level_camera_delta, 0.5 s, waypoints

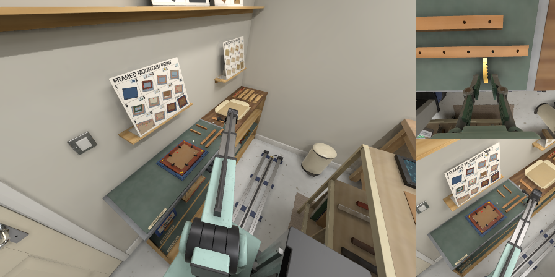R 139 806 939, -16 98 10, 54 0 84, 23. Base. Head -56 42. Camera 841, 0 67 74, 100 0 0

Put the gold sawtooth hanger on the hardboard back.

R500505500500500500477 B500500500
